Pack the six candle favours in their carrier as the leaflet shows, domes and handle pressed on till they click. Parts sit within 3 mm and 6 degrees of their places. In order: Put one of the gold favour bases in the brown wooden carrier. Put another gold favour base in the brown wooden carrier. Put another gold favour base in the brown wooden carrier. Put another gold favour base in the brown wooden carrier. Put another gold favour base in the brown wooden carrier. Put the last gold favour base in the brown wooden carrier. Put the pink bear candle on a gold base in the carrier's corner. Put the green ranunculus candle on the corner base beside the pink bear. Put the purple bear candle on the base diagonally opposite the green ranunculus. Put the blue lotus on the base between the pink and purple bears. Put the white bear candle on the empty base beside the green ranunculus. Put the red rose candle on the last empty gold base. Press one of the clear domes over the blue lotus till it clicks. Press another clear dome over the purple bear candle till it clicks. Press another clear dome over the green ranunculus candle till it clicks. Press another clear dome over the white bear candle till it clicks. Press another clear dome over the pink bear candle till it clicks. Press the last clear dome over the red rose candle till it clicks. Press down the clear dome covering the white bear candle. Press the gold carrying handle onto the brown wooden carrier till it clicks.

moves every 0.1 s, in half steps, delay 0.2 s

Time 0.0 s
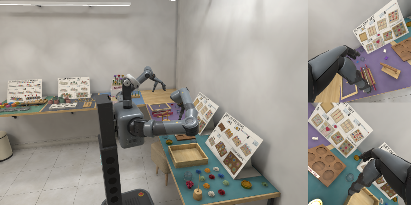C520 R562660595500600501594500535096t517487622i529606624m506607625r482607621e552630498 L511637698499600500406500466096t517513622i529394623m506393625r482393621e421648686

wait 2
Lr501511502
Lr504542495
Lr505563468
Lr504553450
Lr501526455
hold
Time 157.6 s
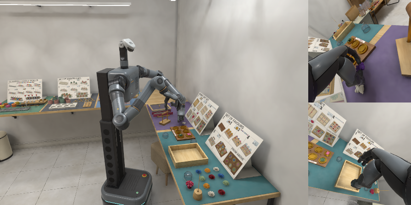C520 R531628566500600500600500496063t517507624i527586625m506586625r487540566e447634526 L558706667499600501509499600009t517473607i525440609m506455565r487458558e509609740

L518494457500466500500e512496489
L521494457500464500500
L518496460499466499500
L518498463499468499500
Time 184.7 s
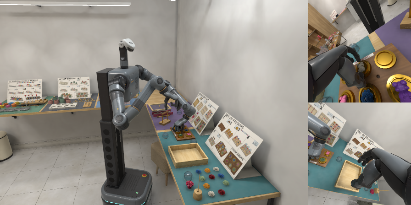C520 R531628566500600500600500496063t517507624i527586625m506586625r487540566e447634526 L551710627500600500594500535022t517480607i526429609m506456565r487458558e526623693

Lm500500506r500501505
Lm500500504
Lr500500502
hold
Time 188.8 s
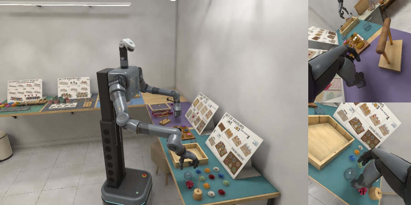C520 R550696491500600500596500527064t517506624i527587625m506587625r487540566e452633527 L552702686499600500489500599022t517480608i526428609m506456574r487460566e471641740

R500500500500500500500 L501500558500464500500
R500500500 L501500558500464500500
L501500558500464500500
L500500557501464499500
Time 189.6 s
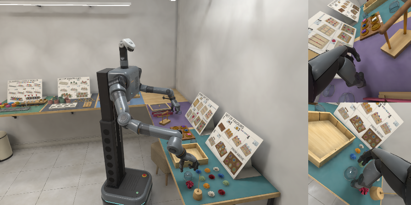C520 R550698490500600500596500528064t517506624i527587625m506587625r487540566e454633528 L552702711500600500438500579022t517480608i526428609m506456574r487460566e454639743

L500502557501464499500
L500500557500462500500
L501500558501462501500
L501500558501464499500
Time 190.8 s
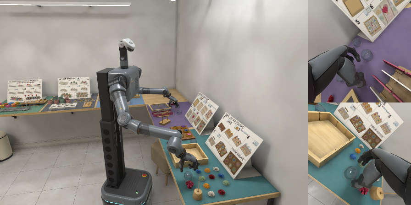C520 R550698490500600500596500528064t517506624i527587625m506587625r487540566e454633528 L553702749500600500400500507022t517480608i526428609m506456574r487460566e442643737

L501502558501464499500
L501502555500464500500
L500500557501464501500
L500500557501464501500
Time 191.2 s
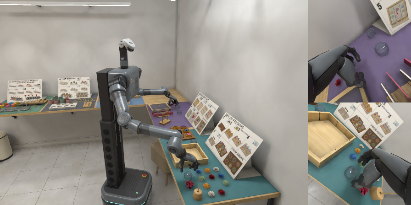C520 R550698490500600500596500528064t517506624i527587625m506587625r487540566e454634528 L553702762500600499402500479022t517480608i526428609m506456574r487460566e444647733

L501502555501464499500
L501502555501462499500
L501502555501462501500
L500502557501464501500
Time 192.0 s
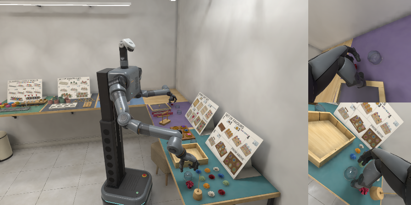C520 R550698490500600500596500528064t517506624i527587625m506587625r487540566e454634528 L554703787500600499428500431022t517480608i526428609m506456574r487460566e456652728

L501504552503466500500
L501504550501468499500
L502506538500474500500
L500506527501482501500
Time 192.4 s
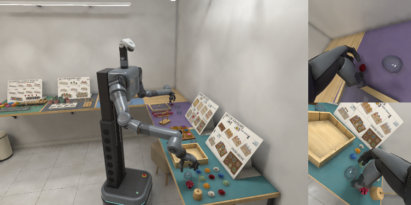C520 R550698490500600500596500528064t517506624i527587625m506587625r487540566e454634528 L554704799500600500449500414022t517480608i526428609m506456574r487460566e465651728

L499502514503490500500
hold
hold
L500500500500500500500
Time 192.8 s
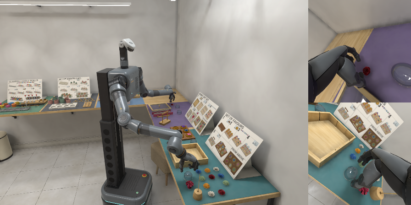C520 R550698490500600500596500528064t517506624i527587625m506587625r487540566e454634528 L554705804500600500459500409022t517480608i526428609m506456574r487460566e471650729

hold
hold
R504506502
R507514505
R507524505
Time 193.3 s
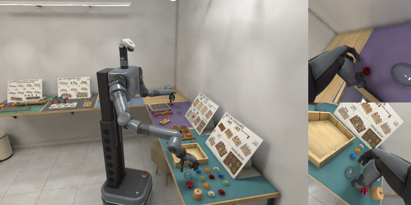C520 R550698490500600500596500528064t517506624i527587625m506587625r487540566e454634528 L554705804500600500459500409022t517480608i526428609m506456574r487460566e471650729

R508530503
R505534503
R501538501t500502500i500498500m500498500
R500532500t500508500i499492500m500492500
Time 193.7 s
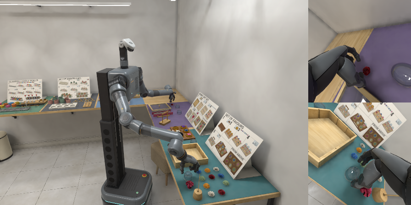C520 R551703491500600500596500528064t517506624i527587625m506587625r487540566e458634529 L554705804500600500459500409022t517480608i526428609m506456574r487460566e471650729

R500524500t500512500i499488500m500488500
R499512499499500499500t500507500i499493500m500492500
Rt500507499m500497499
Rt501518497i500493499m500494498r500500498
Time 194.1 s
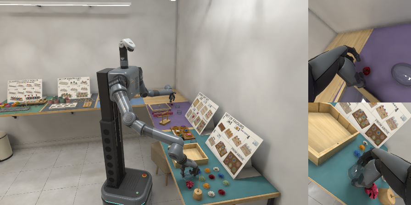C520 R552710492500600500596500528051t517513624i527580625m506580625r487540566e462634531 L554705804500600500459500409022t517480608i526428609m506456574r487460566e471650729

Rt502529493i499486497m500488496r500500497
Rt503530493i499484497m500486496
Rt503531492i499481497m500483496r500500497
Rr500500497
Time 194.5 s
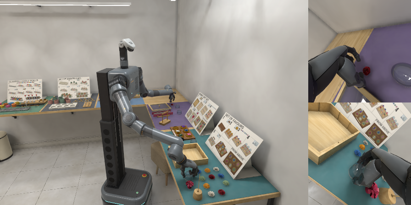C520 R551710491500600500596500528043t517518623i526578625m506577624r487540565e461634531 L554705804500600500459500409022t517480608i526428609m506456574r487460566e471650729

Lt500501503i500497505m500500504
Rt504531491r500500497 Lt500509511i501487513m500497520
Lt499522515i502475515m500476541
Lt500529510i502473508m500452543
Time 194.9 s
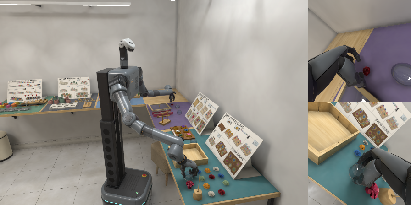C520 R551710492500600500596500528041t516518623i526576625m506575624r487540561e461634531 L554705804500600500459500409022t517480609i526427610m506456575r487460566e471650729

Rr500501498 Li502483502m500441529
Lm500463511
Lt500505499i500496499m500478501
Rr500501499
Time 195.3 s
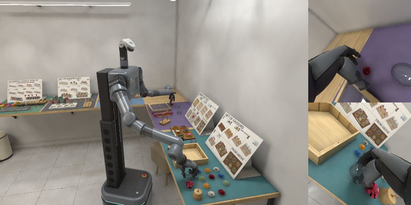C520 R551710492500600500596500528041t517518623i526576625m506575624r487540559e461634531 L554705804500600500459500409085t517507623i529398624m506415624r487460566e471650729

Rt504530492i499484497m500486496 Lt500495501i500502500m500500499
Rt503522495i499488498m500490497r500501499 Lt500486502i499507501m500509500
Rt502517497i499491498m500493498r500501499 Lt500482502i499510501m500512500
Rt502513498i499493499m500495499r500501499 Lt500485501i499508499m500512500
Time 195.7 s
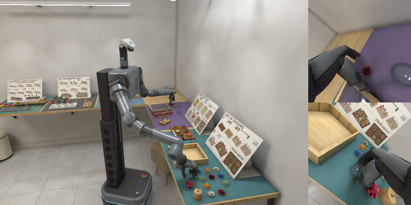C520 R551710491500600500596500528041t517518623i526576625m506575625r487542557e461634531 L554705804500600500459500409096t517511622i529397624m506394625r487460566e471650729

Rt501511499i500494499m500496499 Lt500488500m500512500
Rm500495499 Lt500488500i500505499m500512500
Rt501515498i499492499m500494499 Li499509500m500512500
Rt502519496i499490498m500492497 Li499511500m500510500
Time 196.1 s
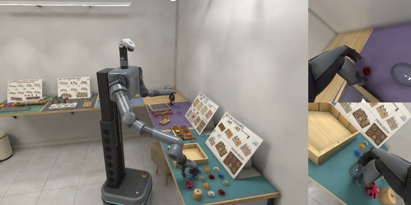C520 R551710491500600500596500528043t517517624i526577625m506576625r486543556e461634531 L554705804500600500459500409067t517492624i528409625m506409625r487460566e471650729

Rt502521496m500491498 Li499510500m500505500
Ri499489498 Li500498500m500501500
Rt502522495i499488498m500490497 Lt500494499i500499500m500503499r500500498
Lt500499500i500503500m500501500r500500501
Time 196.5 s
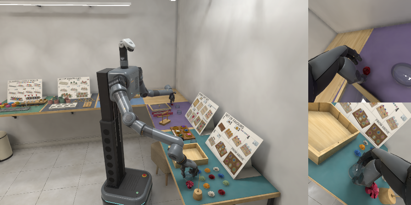C520 R551710491500600500596500528042t517517624i526577624m506576624r486543556e461634531 L554705804500600500459500409046t517484624i527420625m506422625r487460566e471650729

Lt500499499i500505499m500502499r500499500
Rt502521496m500491498 Lt500503500i500501499m500500501r500500501
Lt500502500i500502500
hold
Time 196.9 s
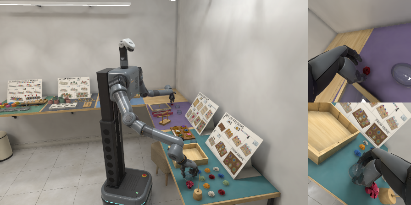C520 R551710491500600500596500528042t517518624i526577624m506575624r486543556e461634531 L554705804500600500459500409042t517481624i526422625m506423624r487460566e471650729

hold
Rt502520496i499489499 Lm500500499
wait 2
Rt502519496m500492498 L500504500503500500500
Rt502518497i499490498 L500510497506500498500
L500518497
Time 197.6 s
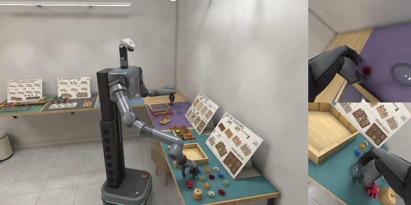C520 R551710491500600500596500528042t517518624i526577625m506576625r486543556e461634531 L554705804500600500459500409043t517483624i526424625m506424624r487460567e471650729

L500524500
L500526500
L500526500
Rt502519496 L500516500
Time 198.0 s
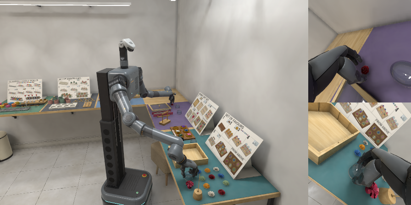C520 R551710491500600500596500528042t517517624i526577625m506576625r486543556e461634531 L554708804501600503459503409043t517483624i526424625m506423624r487460567e471651728

hold
hold
L499502499
Rt501520496i499489498m500491498 L500506500
L500510500
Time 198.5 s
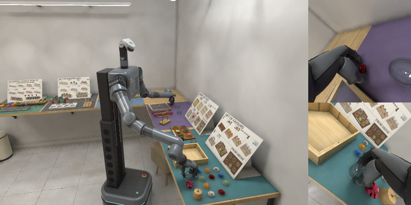C520 R551710491500600500596500528042t517518624i526577625m506576625r486543556e461634531 L554712804501600503459503409043t517483624i526424625m506424624r487460567e472651727

L500500500
Rt502520496
hold
hold
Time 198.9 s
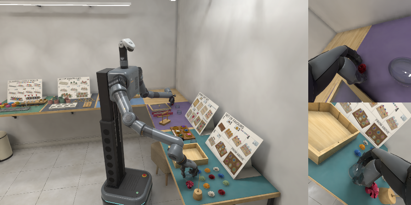C520 R551710491500600500596500528042t517518623i526577625m506576625r486543556e461634531 L554712804501600502459503409043t517483624i526424625m506424624r487460567e472651727

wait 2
Lt500498500i500503500m500502500
Lt500492500i499508500m500507500
L500502500t500488500i499512500m500511500
Lt500489500i499506500m500510500
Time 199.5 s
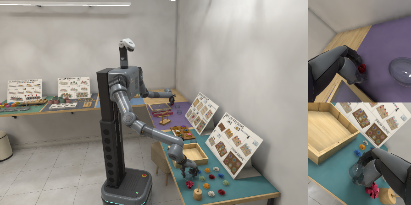C520 R551710492500600500596500528042t517518623i526577624m506576625r486543556e461634531 L554712804501600503459503409042t517483624i526425625m506424624r487460567e472651727

Lt500496500i500505500m500504500
Lt501499499i500504499m500499500
Lt501495498i499506498m500500499r500500498
Lr500500497
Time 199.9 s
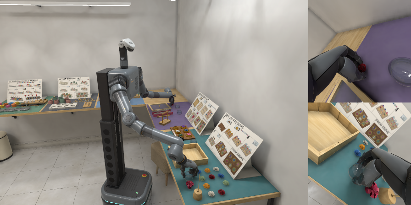C520 R551710491500600500596500528042t517518623i526577624m506576625r486543556e461634531 L554712804501600503459503409027t516476624i525432625m506434624r487460567e472651727

hold
Lm500501500r500500497
hold
Lr500500497
hold
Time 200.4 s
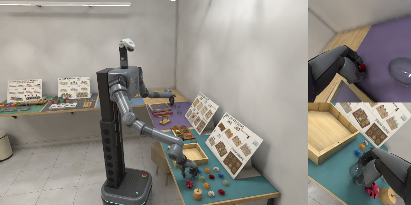C520 R551710491500600500596500528042t517518623i526577624m506576625r486543556e461634531 L554712804501600503459503409027t516477623i525433625m506434623r487460563e472651727

L500500500
L501484499499502501500r500499499
L500466494497506503500
L500448476497514503500
L499440450499520501500
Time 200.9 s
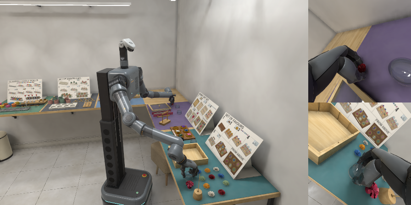C520 R551710491500600500596500528042t517518623i526577624m506576625r486543556e461634531 L555710804501600502458502409026t516476623i525433625m506435624r487459560e472651727

L496442426500524500500
L497450409499528501500
L497460401499530501500
L497470398499530501500
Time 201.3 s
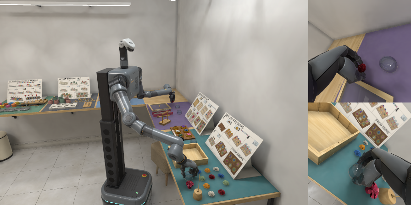C520 R551710492500600500596500528042t517518623i526577624m506576625r486543556e461634531 L554698791500600501445501417026t516476623i525433625m506435624r487459560e463653726

L498476395499530501500e451508482
L496480394499528501500e456504483
L496484394499528501500
L498486392499530501500
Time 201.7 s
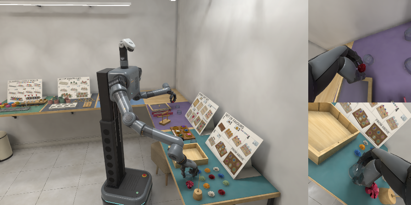C520 R551710492500600500596500528042t517518623i526577624m506576625r486543556e461634531 L553691769500600502428501431026t516476623i525433625m506435624r487459560e452655721

L498490392499530501500
L496492391499530501500
L496494391497528500500
L498496392497528500500
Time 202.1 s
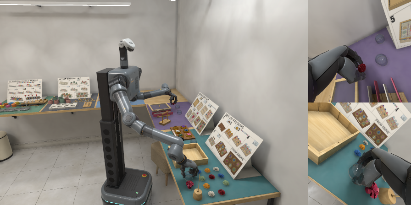C520 R551710491500600500596500528042t517518623i526577624m506576625r486543556e461634531 L552689745500600502414501448026t516476623i525433625m506435624r487459560e445656717

L498498392499530501500
L496500391499530501500e489500494
L498502392499528501500e492500494
L496502394499528501500e496502490
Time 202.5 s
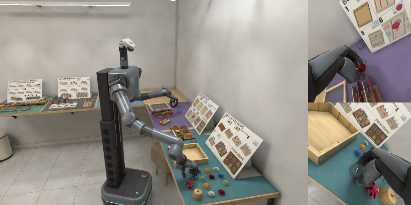C520 R551710491500600500596500528042t517518623i526577624m506576625r486543556e461634531 L551687722500600501405500468026t516476623i525433625m506435624r487459560e440657712

L498504392499528501500e501504489
L496508394500528500500
L496510394500530500500
L496510394497530500500
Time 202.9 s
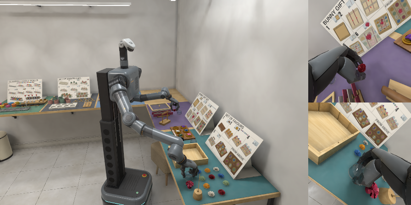C520 R551710491500600500596500528042t517518623i526577624m506576625r486543556e461634531 L550688698500600501401500489026t516476623i525433625m506435624r487459560e440657710

L498514392497528500500
L496518394499528501500
L496522396499528501500
L497526398499528501500e533506498
